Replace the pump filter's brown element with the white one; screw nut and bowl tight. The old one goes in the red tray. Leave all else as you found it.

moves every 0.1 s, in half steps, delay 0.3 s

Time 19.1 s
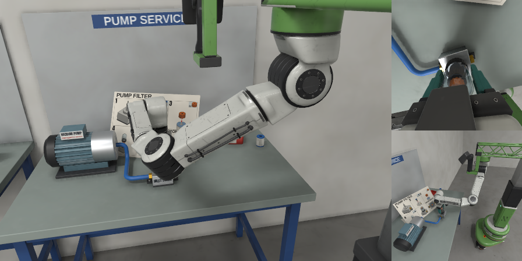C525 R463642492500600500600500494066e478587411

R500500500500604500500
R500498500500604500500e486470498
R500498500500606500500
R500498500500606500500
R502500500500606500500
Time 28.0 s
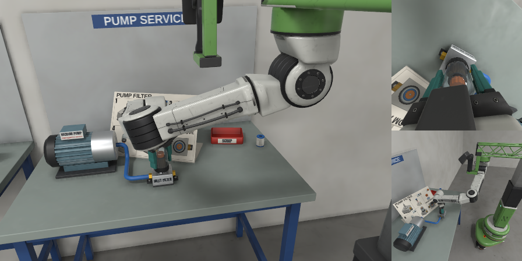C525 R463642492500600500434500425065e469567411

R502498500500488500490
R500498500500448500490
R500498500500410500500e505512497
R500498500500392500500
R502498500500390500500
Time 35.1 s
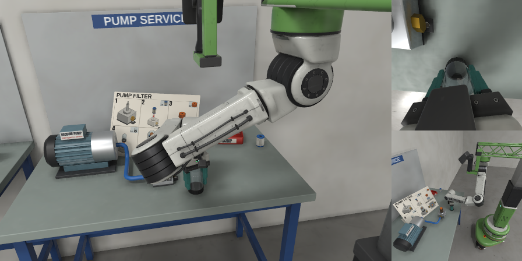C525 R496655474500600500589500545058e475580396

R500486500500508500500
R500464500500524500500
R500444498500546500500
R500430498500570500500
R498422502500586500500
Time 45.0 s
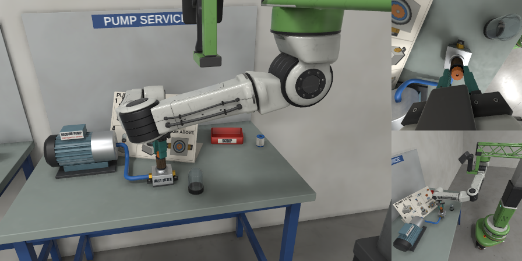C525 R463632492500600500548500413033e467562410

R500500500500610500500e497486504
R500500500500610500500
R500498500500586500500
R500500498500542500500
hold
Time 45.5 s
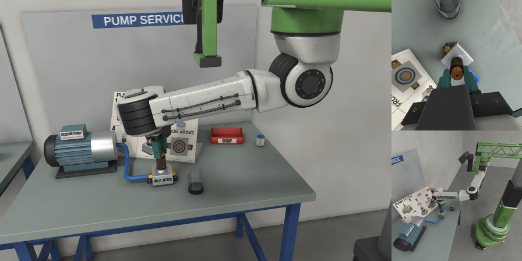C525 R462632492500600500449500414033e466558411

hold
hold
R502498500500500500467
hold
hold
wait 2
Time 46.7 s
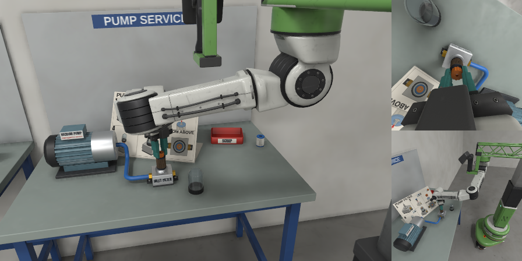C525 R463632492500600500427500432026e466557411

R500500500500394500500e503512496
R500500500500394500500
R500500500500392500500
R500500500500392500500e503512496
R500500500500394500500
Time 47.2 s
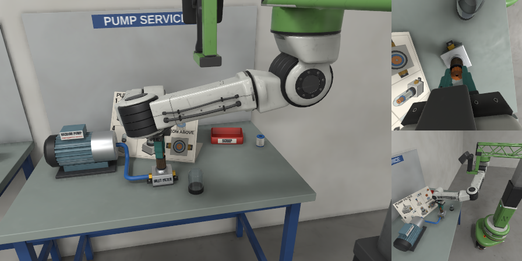C525 R463632492500600500500500400026e466559411

R500500500500394500500
R500500500500392500500e505516497
R500500500500392500500
R500500500500394500500
R500498500500394500500e507520497
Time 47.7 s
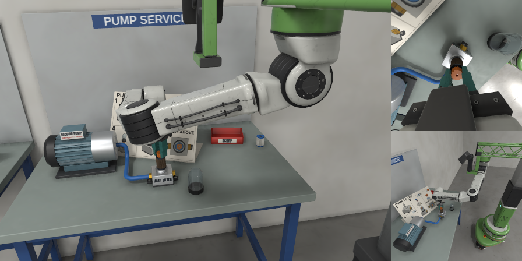C525 R463632492500600500584500446026e468564410

R500500500500392500500
R500500500500392500500e506518499
R500500500500394500500
R500500500500394500500
R500500500500392500500e508522499
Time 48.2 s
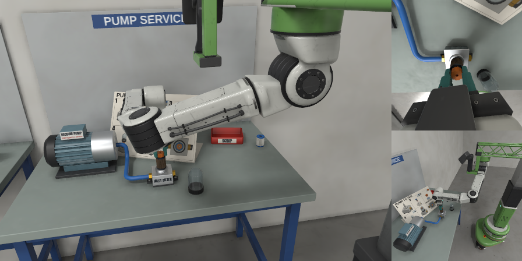C525 R463632492500600500591500542026e469569410

R502500500500392500500
R502500500500394500500
R502500500500394500500e512524502
R500498500500392500500
R500498500500392500500
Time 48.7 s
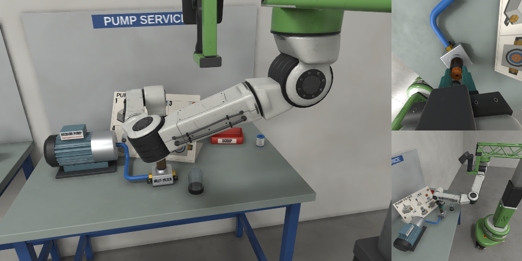C525 R462632492500600500513500599026e471575410

R502498500500394500500e513526504
R502498500500394498500
R502500500500418498500
R500500500500460500500
hold
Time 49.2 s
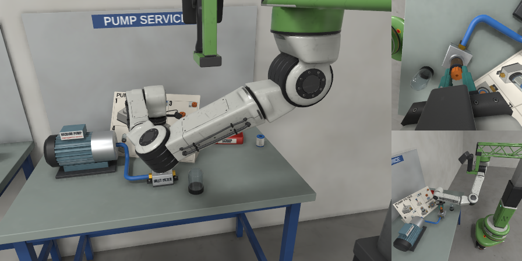C525 R463632492500600500423500564026e475582411

hold
R500500500500500500514
R500500500500500500507
hold
hold
R502498500500508500500e494492497
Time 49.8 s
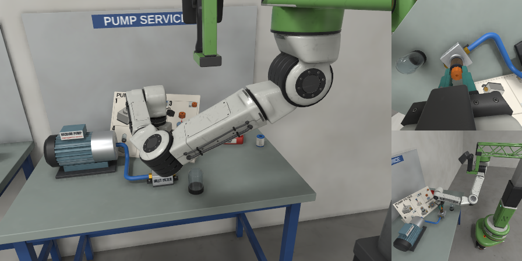C525 R463632492500600500405500532026e477585411

R502498500500544500500e489482496
R500498500500584500500
R500500500500602500500e485472493
R500500500500606500500
R500498500500608498500
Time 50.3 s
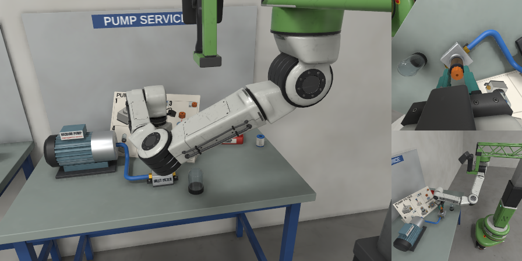C525 R463632492500600500410500544033e476584411

R500498500500608498500e489472496
R500500498500606500500
R500500500500606500500e488472498
R500500500500606500500
R500498500500606500500
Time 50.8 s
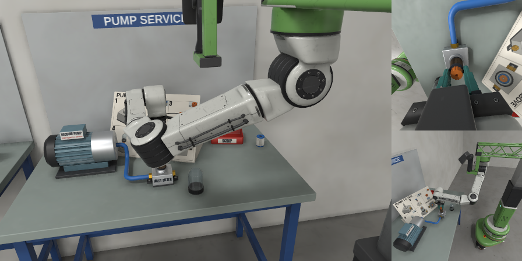C525 R463632492500600500488500599033e472576410

R500498500500608500500e492478499
R500500500500608500500
R500500500500606500500e492476501
R500500500500606500500
R500498500500606500500e492476499
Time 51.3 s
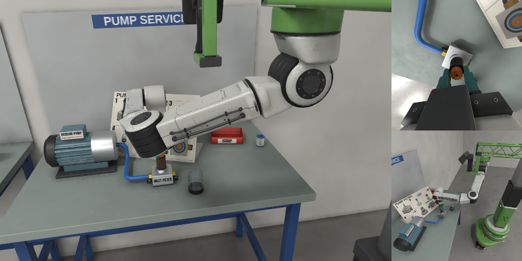C525 R463632492500600500577500564033e470570410

R502498500500606500500
R500498500500608500500
R500500500500608500500e496482499
R500500500500606500500
R500498500500606500500
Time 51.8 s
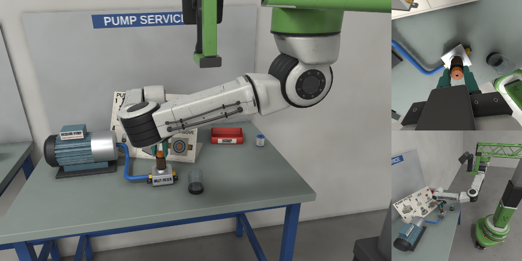C525 R463632492500600500595500470033e468564410

R502500498500608500500e496484499
R500498500502608500500
R500498500500606500500
R500500500500606500500e496482501
R500500500500606500500
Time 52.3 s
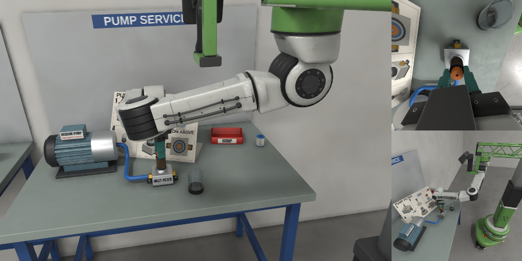C525 R463632492500600500525500403033e467560411

R500498498500600500500
R500500500500562500500
R500500500500522500500
hold
hold
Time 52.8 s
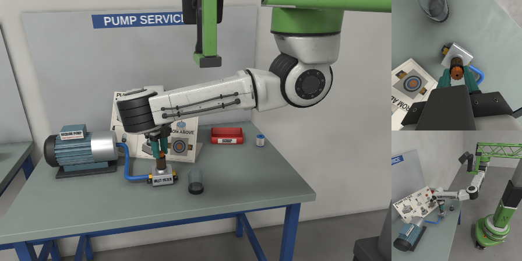C525 R463632492500600500433500425033e466556411

R500498500500500500467
hold
hold
hold
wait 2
R500500500500492500500
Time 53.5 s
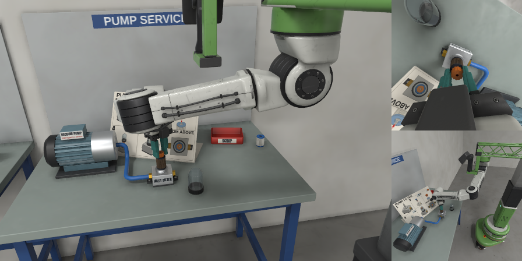C525 R462632492500600500426500432027e466556411

R500500500500454500500e500502498
R500498500500416500500
R500498500500398500500
R500498500500394500500e503510496
R500498500500392500500
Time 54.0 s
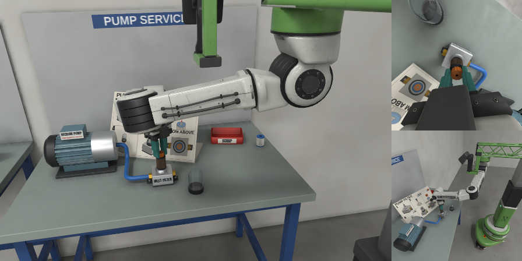C525 R462632492500600500437500423026e466556411

R500498500500392500500e503510496
R500498500500394500500
R500498500500394500500
R500498500500392500500e504516499
R500498500500392500500
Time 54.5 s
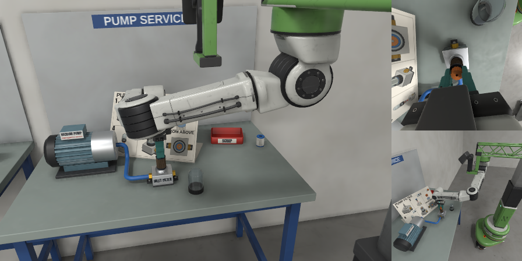C525 R462632492500600500530500405026e467560411

R500498500500394500500e504514499
R500498500500394500500
R500498500500392500500e504516499
R500498500500392500500
R500498500500394500500
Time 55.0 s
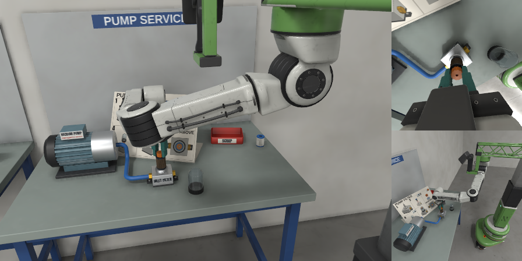C525 R463632492500600500596500473026e468564410

R500498500500394500500e506518499
R500498500500392500500
R500498500500392500500
R500498500500394500500e508520501
R500498500500394500500
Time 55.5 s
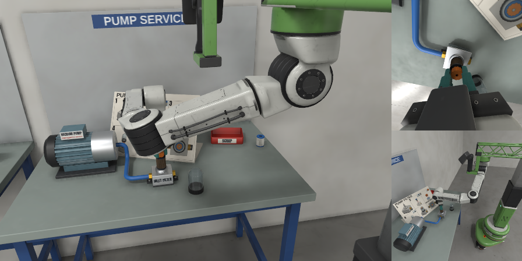C525 R463632492500600500574500567026e469570410

R500498500500392500500
R500498500500392500500e512526502
R500498500500394500500
R500498500500394500500e511522504
R500498500500392500500
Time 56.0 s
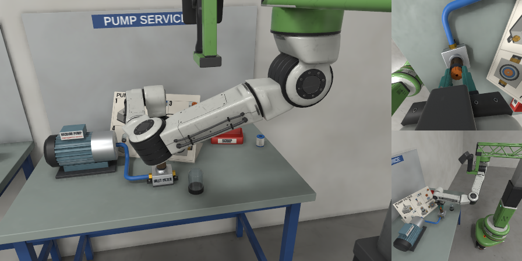C525 R463632492500600500483500599026e472577410

R500498500500400500500
R500498500500438500500e508514503
R500498500500478500500
hold
hold
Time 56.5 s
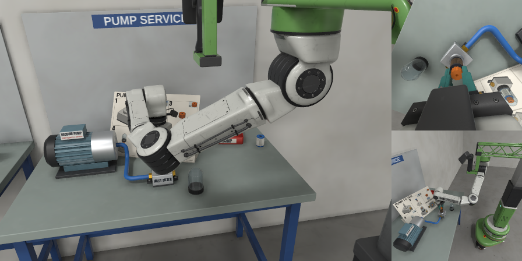C525 R463632492500600500409500541026e476584411

R500498500500500500514
R500498500500500500507
hold
hold
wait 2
R502500500500508500500
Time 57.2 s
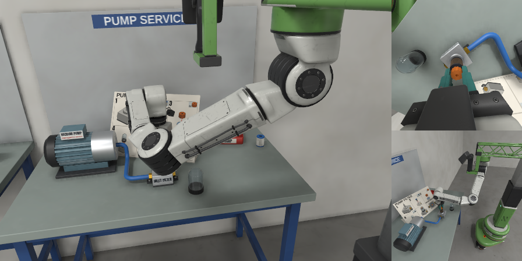C525 R463632492500600500405500531027e476584411

R500500500500546500500
R500500500500584500500e487476494
R500500498500602500500
R500500498500606500500
R500500500500608500500e486470498
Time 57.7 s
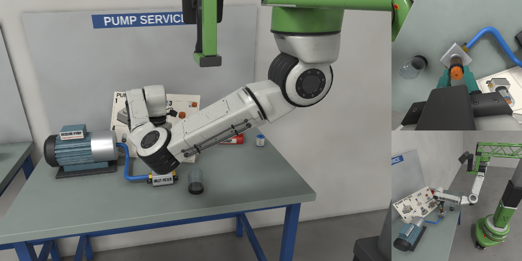C525 R462632492500600500415500552033e476583411

R500498500500608500500
R500498500500606500500
R500500500500606500500e488474500
R500498500500606500500
R500498498500606500500
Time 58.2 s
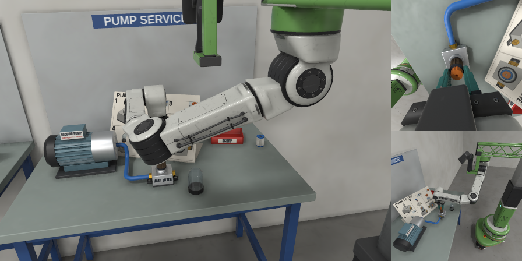C525 R463632492500600500498500600033e472575410

R502500498500608500500e492476501
R500500500500608500500
R500500500500606500500
R500498500500606500500e493478503
R500498500500606500500
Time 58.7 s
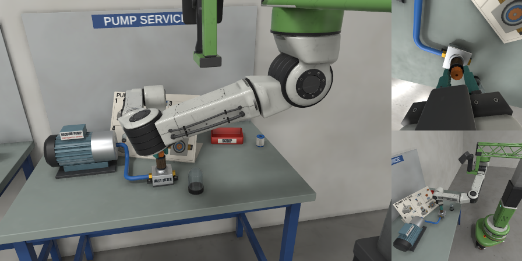C525 R463632492500600500583500555033e469569409

R500498500500606500500
R502500500500608500500e494480501
R502500500500608500500
R500500500500606500500
R500498500500606500500e496482501
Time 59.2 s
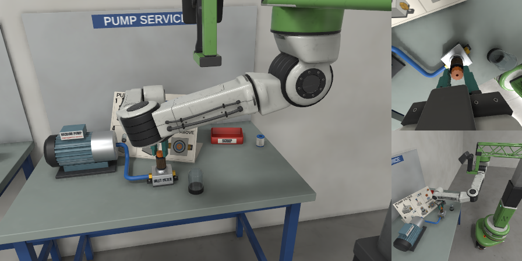C525 R463632492500600500592500460033e468564410

R500498500502608500500
R500498500502608500500
R500500498500606500500e497488504
R500500500500606500500
R500500500500606500500e497486504
